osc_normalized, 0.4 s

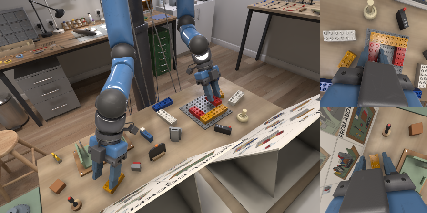R 426 -623 62, 11 -47 -88, -97 -24 0, 50. L 478 -105 53, 49 -12 -87, -24 -97 0, 30. Base. Camera 730 -671 530, -54 52 -66, 74 67 -8

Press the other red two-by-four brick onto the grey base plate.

[0.000, 0.000, 0.000, 0.000, 0.000, 0.000, -0.07, 0.003, 0.003, -0.055, -0.008, -0.010, 0.015, 0.57, 0.000, 0.000, 0.000]
